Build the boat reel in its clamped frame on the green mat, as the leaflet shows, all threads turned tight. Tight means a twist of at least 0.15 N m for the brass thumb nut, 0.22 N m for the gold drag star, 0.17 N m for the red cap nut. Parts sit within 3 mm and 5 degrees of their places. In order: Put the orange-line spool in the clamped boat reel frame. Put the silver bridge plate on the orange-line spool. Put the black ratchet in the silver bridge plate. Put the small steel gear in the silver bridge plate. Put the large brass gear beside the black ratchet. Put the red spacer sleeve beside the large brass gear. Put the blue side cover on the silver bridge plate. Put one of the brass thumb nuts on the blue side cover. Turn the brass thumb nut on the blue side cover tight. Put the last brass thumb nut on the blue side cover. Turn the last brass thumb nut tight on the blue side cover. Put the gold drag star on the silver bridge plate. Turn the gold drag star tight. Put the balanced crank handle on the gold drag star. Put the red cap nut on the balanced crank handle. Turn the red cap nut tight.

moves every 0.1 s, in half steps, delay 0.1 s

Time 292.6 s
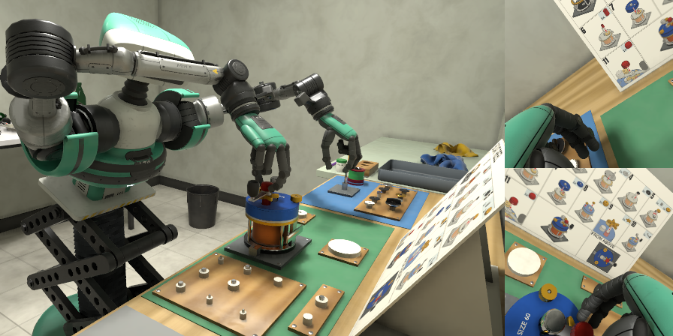C515 R509552426499600502579502439023t516528624i525565625m506566625r491540561l479540555e415501398 L558554483501600499411501545029t515476624i524431625m506431625r490460566l478460559e512520576

R498500499501390498500
R500498500501408496500
R500498500501452496500t501507498i499496499m500497499l500500501
R500498500501502498500t502520493i498490497m499492496r500501498l501501498
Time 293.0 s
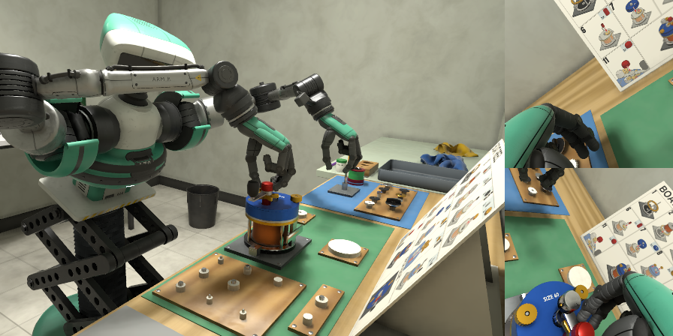C515 R509552426499600501599501513020t515529625i524563626m506564625r490540566l478539559e408513389 L558554483500600499411501545029t515476624i524431625m506431625r490460566l478460559e512520576

R499498502500552500500t503529488i498486495m499488494r500500497e497464514
R499498502500588500500t502522492i498489496m500491496l501501497
R500498500500604500500t501519494m500491497r500500497l501500497
R502498501500610500500t501520493i498489496m500490496r500500497e548444553
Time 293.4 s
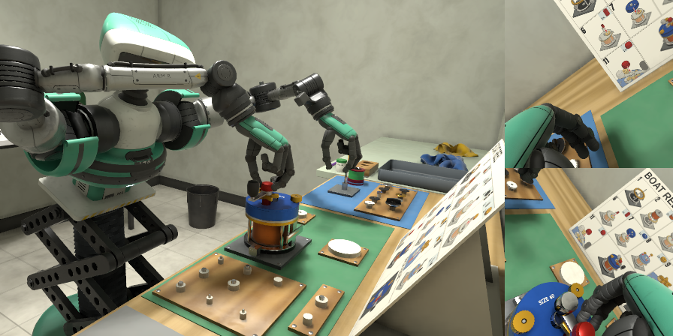C515 R509552426500600502599501483017t515532624i524562625m506563624r490540563l479540557e409508391 L558554483501600499411501545029t515476624i524431625m506431625r490460566l478460559e512520576

R500496500500612500500t502522492i498488496m499489496l500500498
R501496498497614501500r500500497l500500498e571460572
R501498498499612502500t502520493i498489497m500490496l500500498
R499496497499604502500t501513496i499493498m500494498e572488570
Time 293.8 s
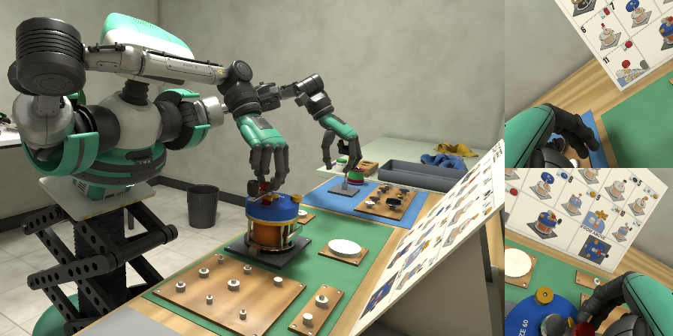C515 R509552426500600502553502415017t515531624i524562625m505563625r490540560l479540555e422498404 L558554483500600499411501545029t515476624i524431625m506431625r490460566l478460559e512520576

R498496499500570500500t500505499i500498499m500498499r500500501l500500501
R498498499498522499500t500500499i500501500m500501500
R496498499500460500500t500499500i500502500m500501500
R498498499500410500500t501499500i500503500m500502500e438502442
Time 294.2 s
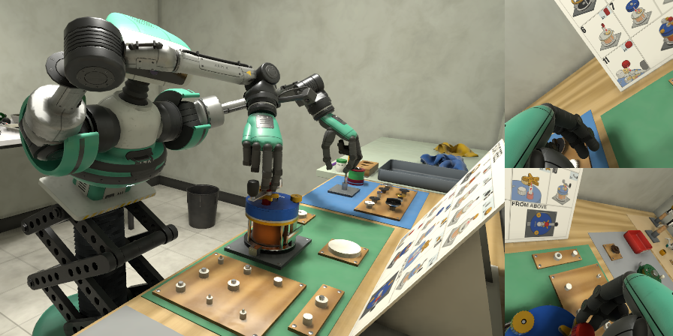C515 R510552426500600501505501400019t514529624i524562625m506564625r490540560l478540554e432496414 L558554483500600499411501545029t515476624i524431625m506431625r490460566l478460559e512520576

R497498501500386500500t500499500i500503500m500503500
R497500503501380498500t500499500m500502500e420532424
R497500501501382498500
R499500502501382498500t500503500i499497500m501498500r500500506l501499505
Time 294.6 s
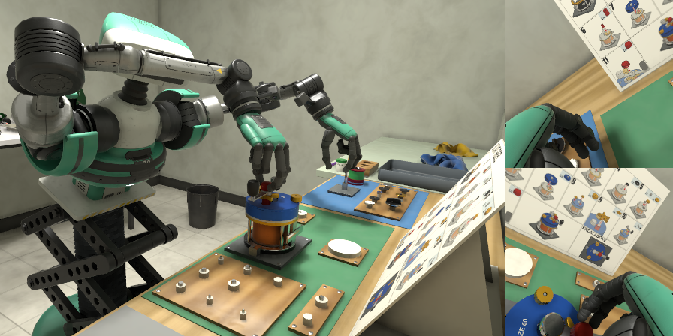C515 R509552426499600501572501431024t515527624i524566625m506567625r490540560l478540555e417499400 L558554483500600499411501545029t515476624i524431625m506431625r490460566l478460559e512520576

R499498502501388498500t500505500i499496500m501496500e456558451
R498498499501394498500m500496500
R500498500501428496500t501509498i499496499m500496499r500500501
R500500500503476497500t502522492i498490496m499491495r500500497l500500498
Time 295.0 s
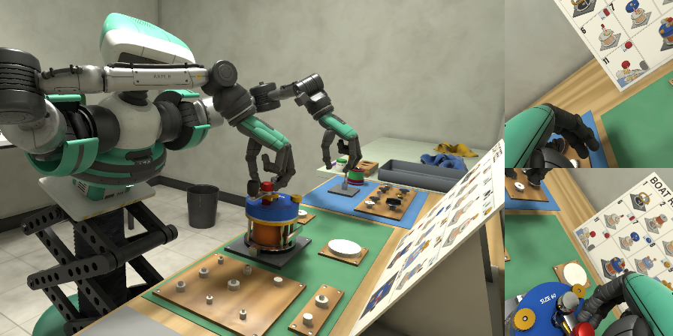C515 R509552426499600501600501507020t515529625i524564626m507565625r490540566l479539559e409511389 L558554483501600499411501545029t515476624i524431625m506431625r490460566l478460559e512520576

R499498502501528498500t503530488i498486495m499488494l501500497e497480507
R499498502500572500500t502526490i499488496m499490495r500500497
R502498501500598500500t502524491m500489496r500500497l501501497
R502498501500608500500t502520493i498489497m500490497r500500497e539438549
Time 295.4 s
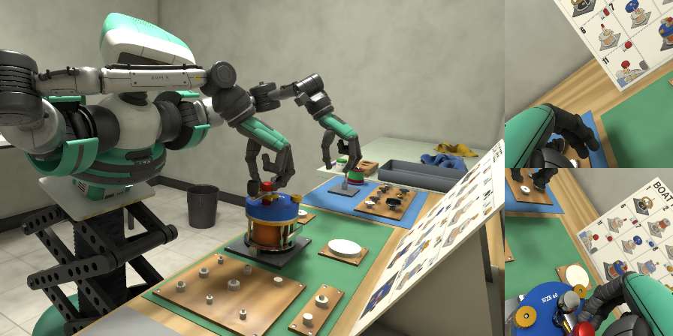C515 R509552426500600501600500493016t515532624i524562625m505564624r490540563l479539557e408509390 L558554483501600499411501545029t515476624i524431625m506431625r490460566l478460559e512520576

R501498498500612500500t502522492l500500498
R501498498499614502500m500489496r500500497l500500498
R501498498499612502500t502520493i498490497m500491496l500500498e577468574
R501498498499612502500t502515495i499493497m500493497r500501497l500501498
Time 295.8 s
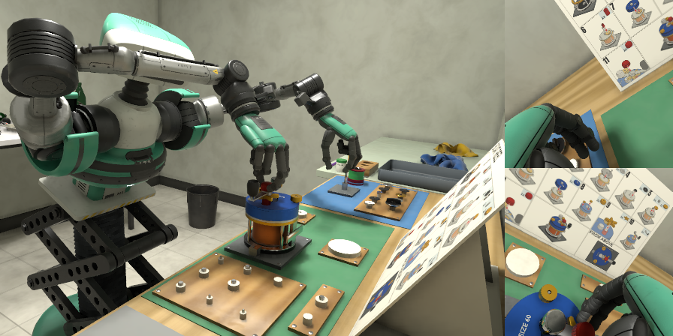C515 R509552426500600502562502422017t514531624i524562625m506563625r490540560l479539554e420498402 L558554483500600499411501545029t515476624i524431625m506431625r490460566l478460559e512520576

R499498497497590501500t502508498i499497499m500496499r500500499l500500499
R496498499497548501500t502501500i500501500m500499500r500500502l500500501e532498534
R496498499500516500500t503500500i500502500m500501500r500500502
Rt503499500i500502500m500502500
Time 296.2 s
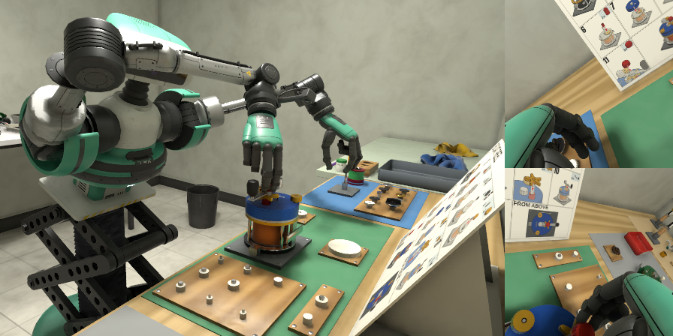C515 R509552426500600501504501400019t512530624i524562625m506564625r491540558l479540553e432496414 L558554483500600499411501545029t515476624i524431625m506431625r490460566l478460559e512520576

Rt502499500i500502500m500503500
R502500501500500500500t501499499i500503500m500503500
R500498500t501499499
R498498499500474500500
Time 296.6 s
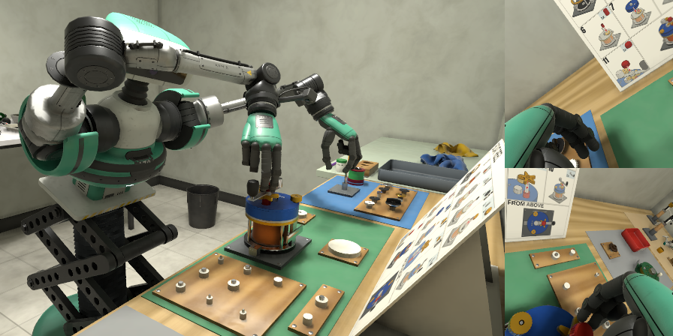C515 R509552426500600502503502400024t514527624i524565625m506566625r491540560l479540554e432496414 L558554483500600499411501545029t515476624i524431625m506431625r490460566l478460559e512520576

R497498501500428500500t500499500e451498456
R497500501501396498500
R497498501501386498500t500499501r500500502l501499502e421522425
R499498502501384498500r500500504l500499504
